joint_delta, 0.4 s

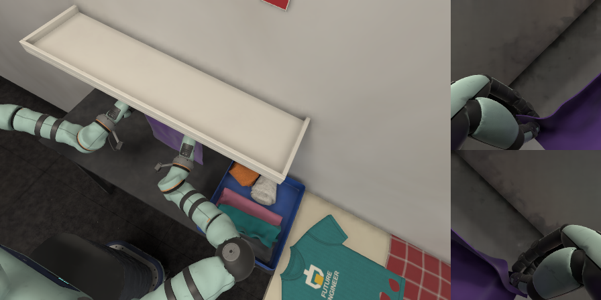R joints 98 58 -98 112 7 -83 143, 643 -113 1065, 86 12 -50, 49 7 87, 0, tips 14 35 103, 18 48 105, 4 47 104. L joints 88 59 -86 112 5 -80 133, 643 115 1065, 86 -12 -50, -49 7 -87, 0, tips 13 -37 102, 19 -47 104, 3 -46 103. Torso joints 216. Base. Camera 274 -325 1776, 45 11 -89, 45 -88 12

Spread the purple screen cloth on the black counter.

R501484487461472512520500t501512495i499489496m500497498 L492482499459460518517500t502491496i499510496m500502499
